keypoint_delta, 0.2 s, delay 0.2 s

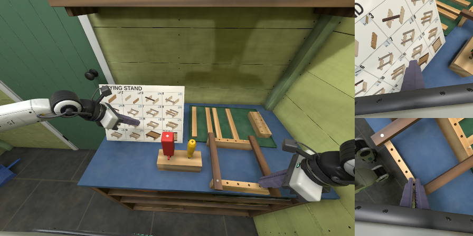R 309 458 135, -15 98 15, 72 0 69, 6. L -192 406 377, 45 77 44, 70 0 -72, 0. Base. Head 5 45. Camera 1358, 0 71 71, 100 0 0

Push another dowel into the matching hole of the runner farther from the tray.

R501502500504501505495501497 L500500499503499498497499504 B500500500
